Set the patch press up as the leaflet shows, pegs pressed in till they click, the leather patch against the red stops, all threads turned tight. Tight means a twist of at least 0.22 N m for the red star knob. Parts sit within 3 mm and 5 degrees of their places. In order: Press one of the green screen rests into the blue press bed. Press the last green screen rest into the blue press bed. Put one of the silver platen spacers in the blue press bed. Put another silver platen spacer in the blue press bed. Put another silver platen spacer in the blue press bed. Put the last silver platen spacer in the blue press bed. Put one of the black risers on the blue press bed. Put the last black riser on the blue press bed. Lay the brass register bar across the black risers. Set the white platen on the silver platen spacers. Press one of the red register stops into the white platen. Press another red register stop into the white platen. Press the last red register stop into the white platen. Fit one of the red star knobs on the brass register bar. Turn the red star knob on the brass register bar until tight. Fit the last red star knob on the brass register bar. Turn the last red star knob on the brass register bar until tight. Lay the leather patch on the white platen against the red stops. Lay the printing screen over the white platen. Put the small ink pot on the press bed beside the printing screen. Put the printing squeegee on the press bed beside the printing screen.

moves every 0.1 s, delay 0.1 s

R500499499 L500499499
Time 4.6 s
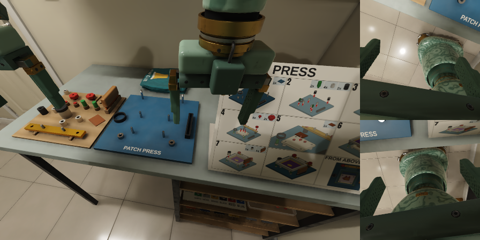C546 R509547296500600500600500497110e580499285 L422544304501600500600499497110e370506255

R500496499 L500496499e502491496
R500489498e500490496 L500489498e503483493
R500481497501500500500e499482492 L500480497501500500500e502479493
R500475497e499476490 L500475497e503477495
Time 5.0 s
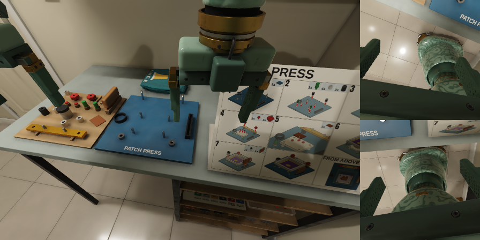C546 R509546297499600500600501497110e580498284 L422543305501600500600499497110e371504255

R500474499e498475490 L500475498e503476496
R500476500e498477491 L500476500e504476497
R500481500e499480493 L500480501e503479497
R500482500e499480493 L500481500e503480498
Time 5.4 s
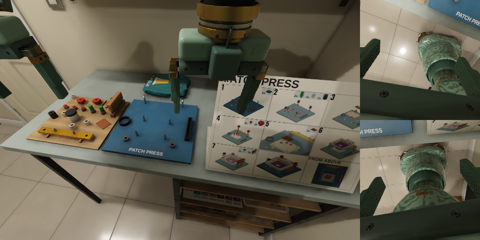C546 R509545302500600500600500497110e579497285 L422542310501600500600499497110e373503258

R500481501e499480493 L500481500e503480498
R500484501e499482495 L500485501e502481499
R500493501499500500500e499488497 L500493501500500500500e501487500
Re500495499 Le500495500
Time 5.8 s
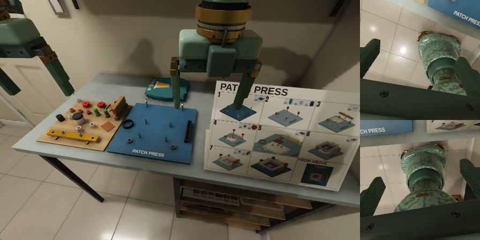C546 R509548307500600500600500497110e579498287 L422545315501600500600499497110e374504262

hold
hold
L501498499500500500500
hold
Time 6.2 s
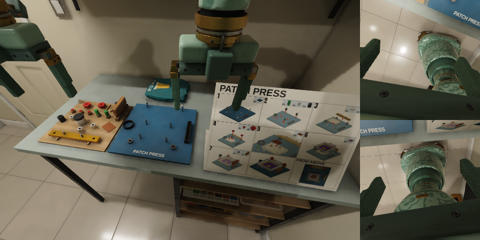C546 R509548307500600499600500497110e579498287 L422545315501600500600499497110e374504262

B502502497
L500500500 B505508490
B510516482
B515522474
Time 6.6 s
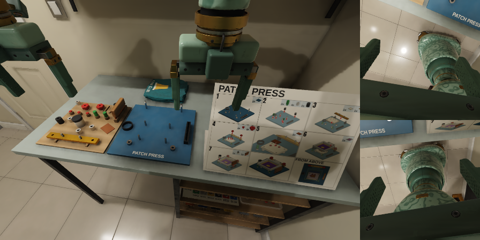C546 R509548307499600500600501497110e578498288 L422545315500600500600500497110e374504262

B519527468
B522531463
B524534459
B524534459
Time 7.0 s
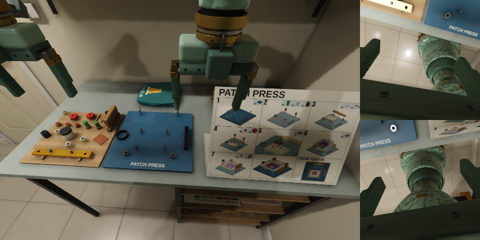C546 R509548307499600499600501497110e579498287 L422545315501600500600499497110e374504262

B523533461
B521531463
B519527467
L500499499 B515521475
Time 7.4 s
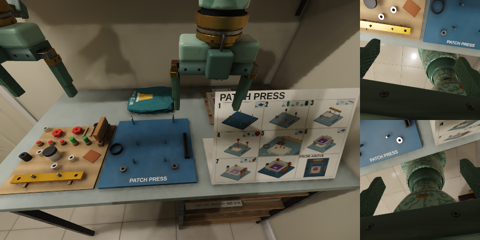C546 R509548307500600499600500497110e579498287 L422545315501600500600499497110e374504262

B510515483
B505508491
hold
hold
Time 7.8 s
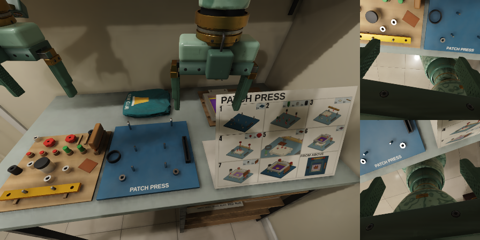C546 R509548307500600499600500497110e579498287 L422545315501600500600499497110e374504262

hold
hold
R501499499 L499502500500500500460
R509496497 L494510501500501500460
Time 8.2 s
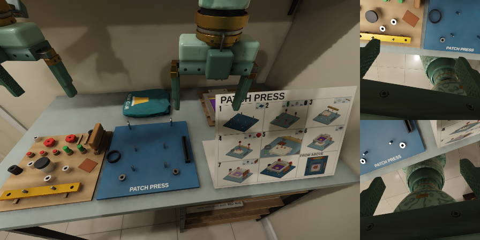C546 R510548307500600499600500497110e579498287 L422546315501600500600499497099e374504262

R519493494 L488521502500501500460
R529493492 L481533505500502500460
R537494490 L477541506500503500460
R543495488 L475545506500503501489
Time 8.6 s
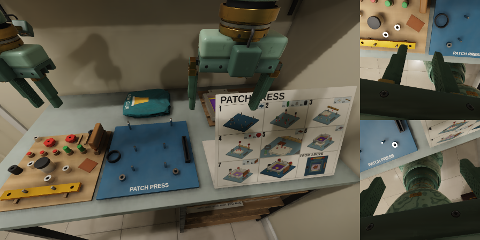C546 R521546304499600500600501497110e590498282 L415559317501600499600499494028e369513261

R544495488500499499500 L475546506501503501500
R541495488 L475545506501503500500
R536496490 L474545506500503500500
R527497492 L473546507500503501500
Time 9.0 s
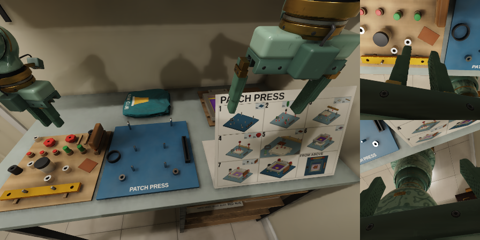C546 R538544299499600500600501498110e605500272 L404579320501600499599499490026e365525259

R519498495 L474546507501503501500
R509499497 L477542506501503500500
L480537505
L486528504501501501500
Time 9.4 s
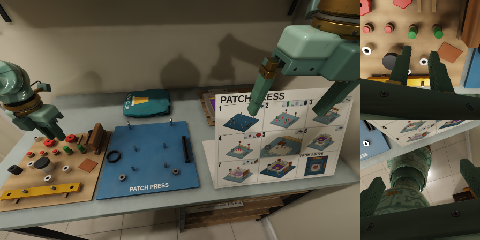C546 R543543298500600500600500498110e608501268 L394598323501600500599499486026e363532258

L491520502
L496510501
L499503500500500500500
hold
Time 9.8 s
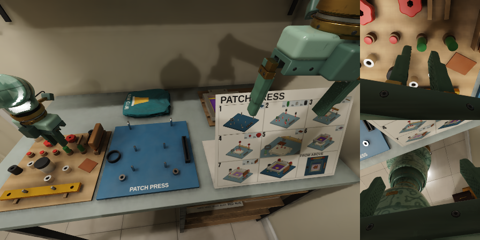C546 R543543298500600500600500498110e608501268 L391604324500600500599500485026e363534258

hold
hold
hold
R501499499 L500498500
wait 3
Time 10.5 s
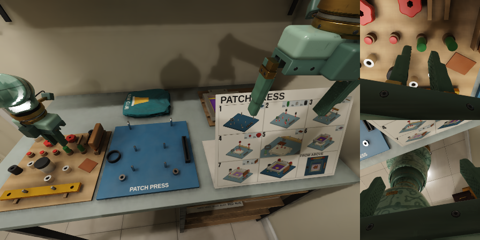C546 R544543297500600500600500498110e608501268 L391603324500600500599500485026e363534258

L501510499500500499500
L503519499
L502521499500500499500e502503505
L501518500
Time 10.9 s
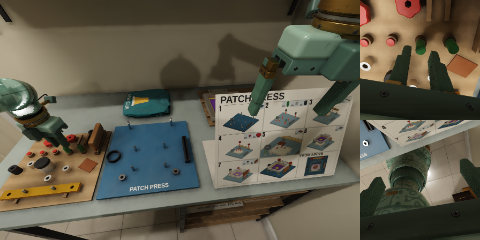C546 R544543297500600500600500498110e608501268 L392609324501600500599499485026e364535260

L500513500
L500508499
L500503499
hold
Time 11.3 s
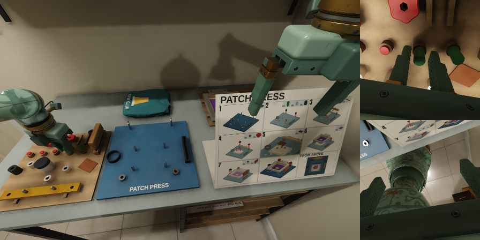C546 R544543297500600500600500498110e608501268 L392614324501600500599499485026e364536260

hold
L500499499500500500474
hold
hold
L500500500
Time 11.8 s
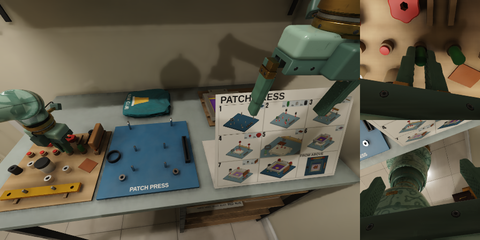C546 R544543297500600500600500498110e608501268 L392614324501600500599499485015e364536260

L500496500
L500490500
L503481498
L509471496
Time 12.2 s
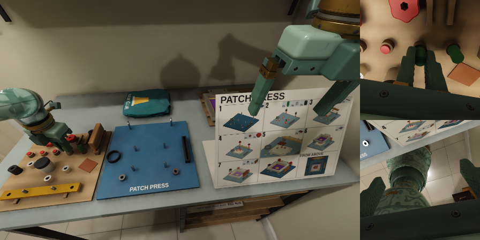C546 R544543297500600500600500498110e608501268 L392611324501600500599499485015e364535259

L521472491
L537483485
L546493481
L549498479e507492513
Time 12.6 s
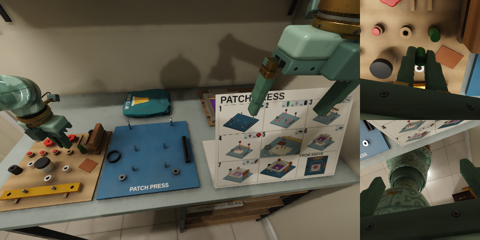C546 R544543297500600500600500498110e608501268 L404602319501600500599499485015e364532260

L550500478e508491515
L550500478e512492520
L551500479500500499500e516491525
L551500479
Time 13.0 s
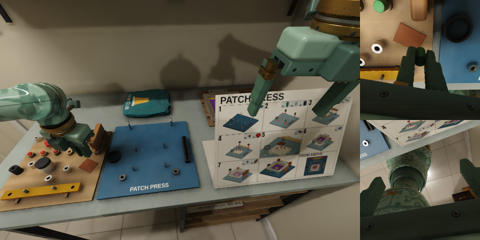C546 R544544298500600500600500498110e608501268 L425602310500600500599500485015e369529269

L549501480
L546502480500500500500
L537506483
L524510489
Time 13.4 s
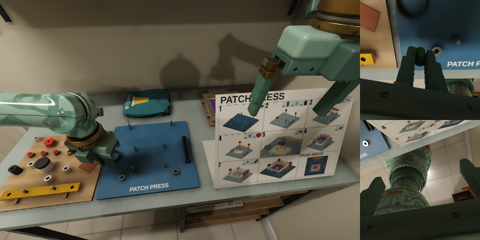C546 R544543298500600500600500498110e608501268 L445602301499600500599501485015e380525281

L513510495
hold
hold
hold
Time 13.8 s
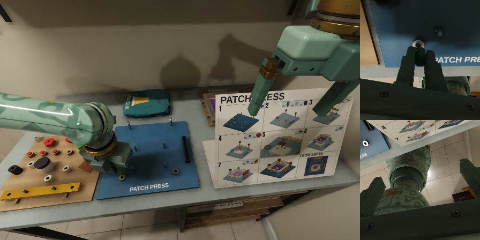C546 R544543298500600500600500498110e608501268 L450606299500600500599500485015e383526284

hold
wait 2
L499500499
hold
hold
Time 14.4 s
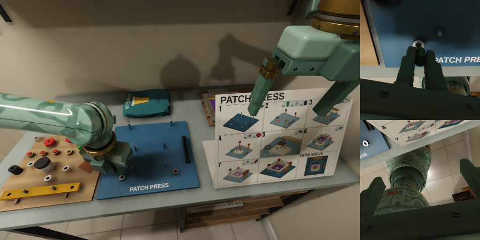C546 R544544298500600500600500498110e608501268 L449606299500600500599500485015e382527284

hold
L500501500
L500503499
L499505498
L499505498499500499500
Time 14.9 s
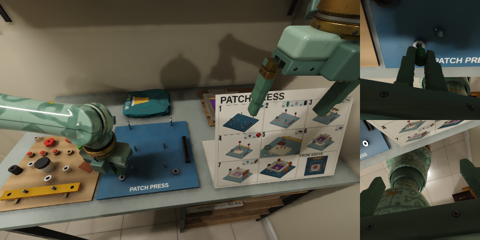C546 R544544298500600500600500498110e608501268 L449607298500600500599500485015e382527284

L499505498
L499505499
L500505499
L500505499
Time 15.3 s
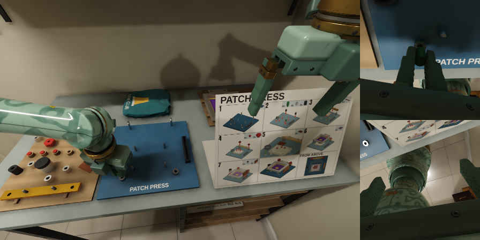C546 R544543298500600500600500498110e608501268 L449609298501600499599499486015e382529284

L500505499
L500505499
L500505499
L500505499
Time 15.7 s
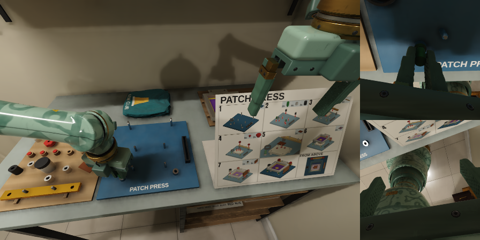C546 R544543298500600500600500498110e608501268 L449611298501600499599499486015e382530284

L500506500
L500507500
L500509500
L500510500
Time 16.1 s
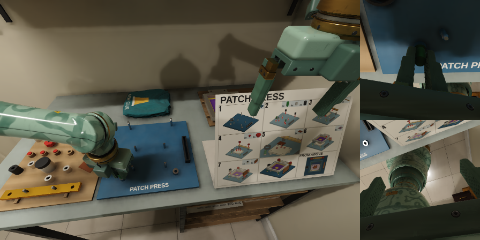C546 R544544298500600500600500498110e608501268 L449612298501600499599499485015e382531285

L500510500
L500509500
hold
L500507500
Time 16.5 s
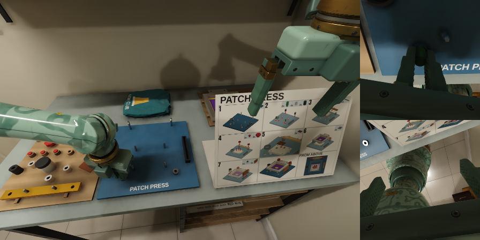C545 R544544298500600500600500498110e608501269 L449613298501600499599499485015e382532285

L500505500
L500502499
L500500499
L500499500
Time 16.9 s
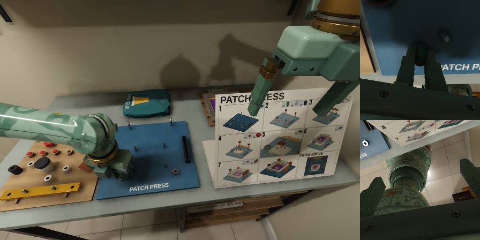C546 R544543297500600500600500498110e608501268 L449613298501600499599499485015e382531284

hold
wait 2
L500499500500500500510
hold
hold
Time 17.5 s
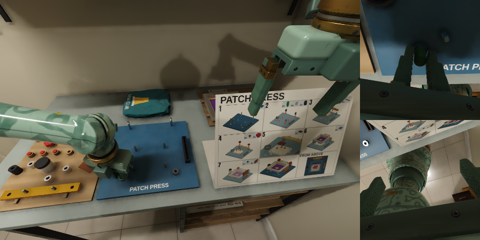C546 R544543298500600500600500498110e608501268 L449613298501600499599499485025e382531285

hold
L500493499
L500479499
L495468502
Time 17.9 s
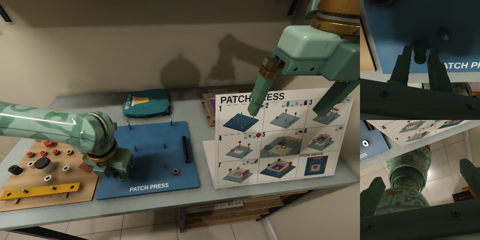C546 R544543297500600500600500498110e608501268 L449609298501600499599499486025e382529284

L486465508
L474473516
L462486523
L454496527
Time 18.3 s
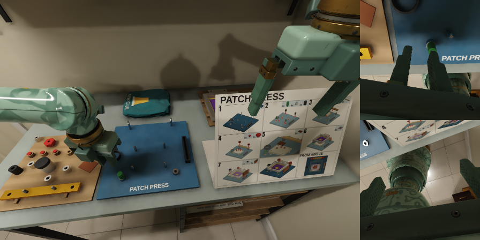C546 R544544298500600500600500498110e608501268 L438598305501600499599499485025e374525275

L452500527
L452501527
L452501528
L454504527501500501500
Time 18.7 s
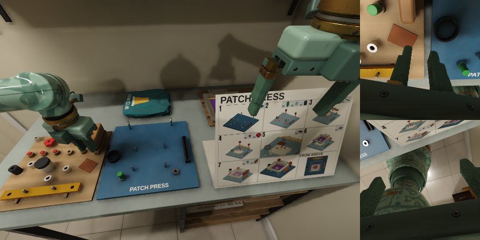C546 R544543298500600500600500498110e608501268 L418597317502600499599498485025e368529266

L459510524
L468516518
L482519511
L493517504
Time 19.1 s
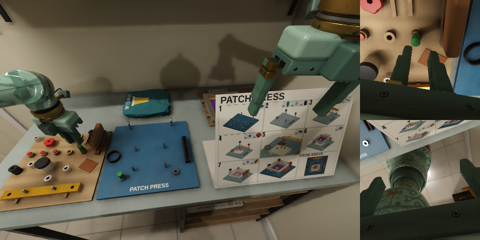C546 R544543298500600500600500498110e609501268 L405603325502600500599498485025e367533265

hold
hold
hold
L500500500
L500504500
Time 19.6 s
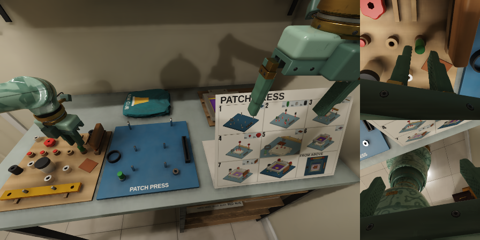C546 R544543298500600500600500498110e608501268 L404606325501600500599499485025e367533265

L500511499
L500516499
L501515499
L500512500
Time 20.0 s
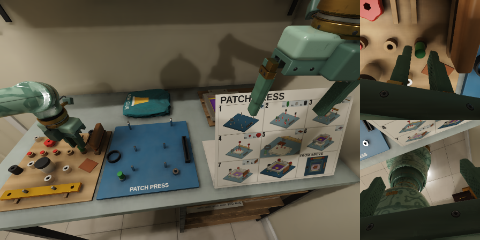C546 R544543298500600500600500498110e608501268 L404611325501600500599499485025e367535266

L500508499
L500504499
hold
L500500500
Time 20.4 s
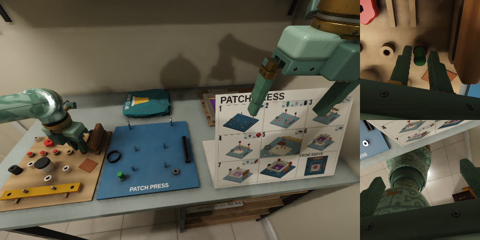C546 R544543298500600500600500498110e608501268 L404614325501600500599499485025e367536266

L500500500500500500475
hold
hold
hold
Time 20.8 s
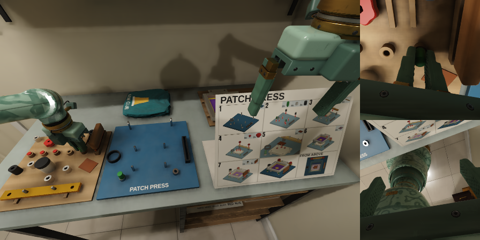C546 R544543298500600500600500498110e608501268 L404614325501600500599499485015e367536266

L500499499
L500494499
L500486500e499493498
L500474500e499488497
L502464499
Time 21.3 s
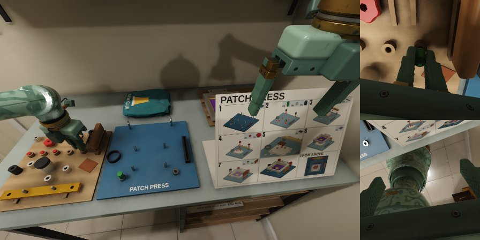C546 R544543297500600500600500498110e608501268 L404608325501600500599499485015e367533265

L515463496
L531469493
L543479491
L548488489
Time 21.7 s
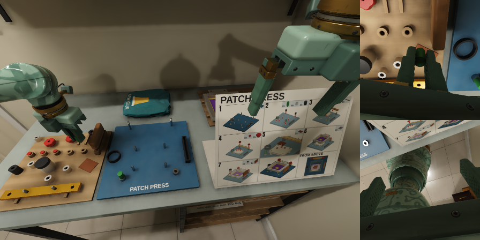C546 R544543298500600500600500498110e608501268 L416595323501600500599499485015e369528268

L550494488
L550497487500500499500e519488523
L551499487e524486525
L551499487
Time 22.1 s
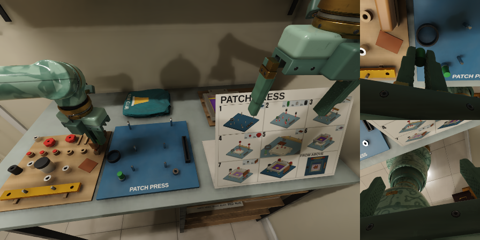C546 R544543297500600500600500498110e608501268 L437593317500600500599500485015e378522278

L551499488
L551500488
L551499488
L550500488
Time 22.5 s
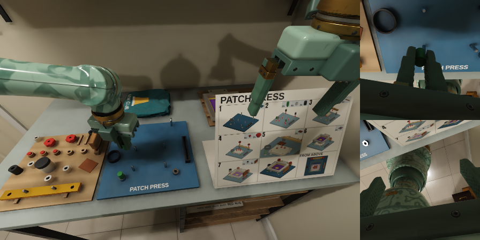C546 R544544298500600500600500498110e608501268 L459593311500600500599500485015e393518290

L551501487
L550503487
L548507488
L543512490
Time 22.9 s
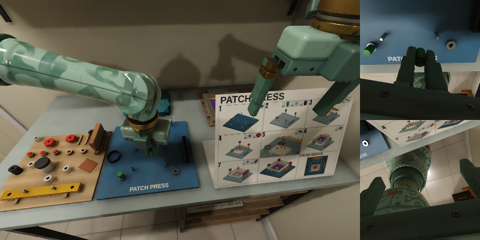C546 R544544298500600500600500498110e608501268 L480595306500600499599500485015e412516298

L535518492
L527523494
L516523497
L507520499
